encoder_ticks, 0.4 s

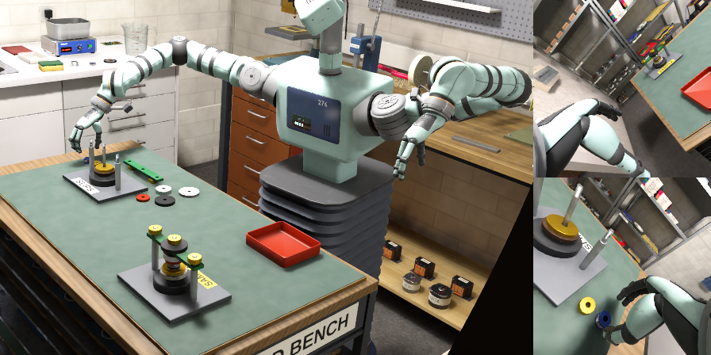R joints 33 98 -37 97 93 -49 41, 502 -507 61, 1 0 -100, 99 -13 1, 45, tips 13 11 105, 20 68 105, 5 69 105. L joints 71 126 -49 111 134 -74 33, 397 458 282, 0 0 -100, -100 0 0, 81, tips 13 10 103, 18 -89 104, 3 -90 105. Torso joints 240. Camera 1547 996 767, -72 -57 -40, -64 76 7
2428,3166,1630,3151,3108,1490,2514,45,13,11,105,20,68,105,5,69,105,2857,3483,1488,3308,3567,1207,2427,81,13,10,103,18,-89,104,3,-90,105,240

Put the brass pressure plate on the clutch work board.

2550,3182,1675,3160,3219,1295,2563,59,13,4,105,20,75,105,5,75,105,2857,3481,1489,3307,3566,1206,2428,81,13,10,103,18,-89,104,3,-90,105,240
